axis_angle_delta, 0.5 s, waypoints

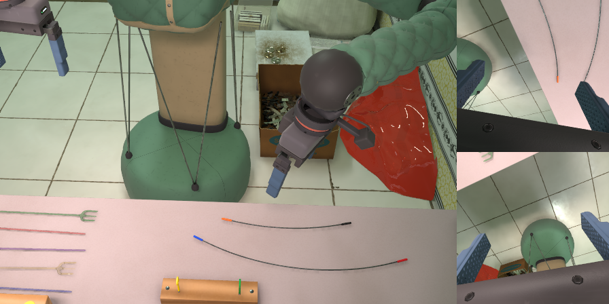R 726 -19 267, 0 0 -100, 0 -100 0, 110. L 752 450 127, -4 -19 -98, 91 -41 4, 110. Camera 1342 461 742, -70 -15 -70, -21 98 0

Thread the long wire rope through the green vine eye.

right position: 0.0 0.0 0.0; rotation: 0.64 -0.71 -0.29 0.1
left position: 7.1 -9.1 3.2; rotation: 0.64 -0.06 0.77 17.1
